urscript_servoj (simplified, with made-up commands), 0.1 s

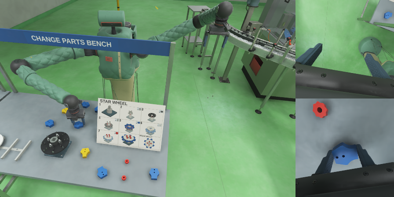R joints 95 43 -102 110 -90 81 -123, 729 -151 23, 0 0 -100, -16 99 0, 57. L joints 35 119 -10 98 119 -112 2, 419 739 514, 0 0 -100, 0 -100 0, 110. Torso joints 580. Base. Camera 1503 354 970, -75 -2 -66, -5 100 3
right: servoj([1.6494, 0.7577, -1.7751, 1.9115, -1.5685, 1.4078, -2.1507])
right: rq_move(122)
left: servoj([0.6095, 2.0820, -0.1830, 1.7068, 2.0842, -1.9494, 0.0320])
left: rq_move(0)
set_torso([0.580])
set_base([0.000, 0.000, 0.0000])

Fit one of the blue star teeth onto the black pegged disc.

right: servoj([1.6694, 0.7527, -1.7553, 1.8897, -1.5459, 1.4298, -2.1782])
right: rq_move(145)
left: servoj([0.6103, 2.0819, -0.1837, 1.7069, 2.0841, -1.9495, 0.0318])
set_base([0.000, 0.000, 0.0001])
